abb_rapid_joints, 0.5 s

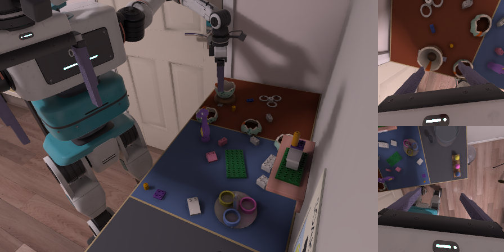R joints 141 33 -108 96 132 -98 58, 390 -153 1212, 0 0 -100, 0 -100 0, 128. L joints 69 119 -84 123 92 -74 45, 213 518 917, 0 0 -100, 66 -75 0, 111. Torso joints 383. Base. Camera 829 -240 1472, -58 52 -63, 71 70 -8
T_ROB_R: MoveAbsJ [141.1,33.5,-108.2,95.7,132.4,-98.4,58.5], vmax, fine, tool0;
T_ROB_R: g_MoveTo 128.0;
T_ROB_L: MoveAbsJ [69.3,119.4,-84.2,123.5,91.7,-74.4,45.4], vmax, fine, tool0;
T_ROB_L: g_MoveTo 111.3;
Set_torso [383.0];
Set_base [0.0,0.0,0.0];

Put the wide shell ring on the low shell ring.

T_ROB_R: MoveAbsJ [141.3,33.4,-108.2,95.3,132.5,-98.7,58.4], vmax, fine, tool0;
T_ROB_L: MoveAbsJ [66.4,109.9,-84.7,137.0,83.2,-72.8,51.9], vmax, fine, tool0;
Set_torso [380.9];
Set_base [0.2,0.0,0.0];
